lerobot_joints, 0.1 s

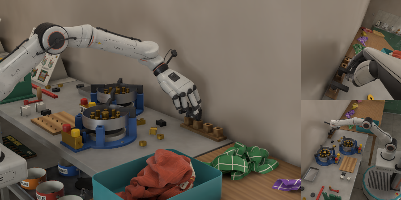R joints 9 48 62 -67 69 95, 830 -267 895, 31 -9 -95, -10 -99 7, 8, tips 22 52 176, 33 82 178, 8 81 178, -14 57 83, -30 57 75. Torso joints 436. Base. Camera -455 -1437 1513, 64 70 -31, 74 -68 -1
{"j1.pos": 9.0, "j2.pos": 48.5, "j3.pos": 61.6, "j4.pos": -66.9, "j5.pos": 68.9, "j6.pos": 95.1, "grip.pos": 6, "thumb_x.pos": 21.5, "thumb_y.pos": 52.3, "thumb_z.pos": 176.1, "index_x.pos": 33.0, "index_y.pos": 81.9, "index_z.pos": 177.8, "middle_x.pos": 8.2, "middle_y.pos": 81.2, "middle_z.pos": 177.6, "ring_x.pos": -14.1, "ring_y.pos": 57.5, "ring_z.pos": 83.3, "little_x.pos": -30.3, "little_y.pos": 57.5, "little_z.pos": 75.1, "t1.pos": 436.4, "forward.pos": 0.0, "left.pos": 0.0, "turn_left.pos": 0.0}

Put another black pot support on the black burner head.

{"j1.pos": 9.0, "j2.pos": 46.6, "j3.pos": 59.2, "j4.pos": -66.3, "j5.pos": 72.4, "j6.pos": 90.5, "grip.pos": 0, "thumb_x.pos": 24.8, "thumb_y.pos": 80.3, "thumb_z.pos": 164.9, "index_x.pos": 30.9, "index_y.pos": 68.3, "index_z.pos": 172.2, "middle_x.pos": 7.6, "middle_y.pos": 67.5, "middle_z.pos": 171.3, "ring_x.pos": -14.7, "ring_y.pos": 58.5, "ring_z.pos": 80.1, "little_x.pos": -30.1, "little_y.pos": 58.3, "little_z.pos": 72.8, "t1.pos": 436.6, "forward.pos": 0.0, "left.pos": 0.0, "turn_left.pos": 0.0}
